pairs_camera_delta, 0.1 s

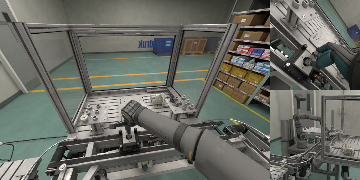R -33 214 523, 3 93 36, -15 -35 92, 7, tips 13 27 104, 20 45 105, 6 48 106. Base. Camera 571, 0 -85 -53

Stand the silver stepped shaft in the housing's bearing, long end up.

position x=+0 y=+5 z=+4 rotation rx=-0.5 ry=+0.0 rz=+0.0 grip=-7 thumb thumb_x=+0 thumb_y=+5 thumb_z=-2 index index_x=-1 index_y=-1 index_z=-1 middle middle_x=+0 middle_y=-4 middle_z=-2
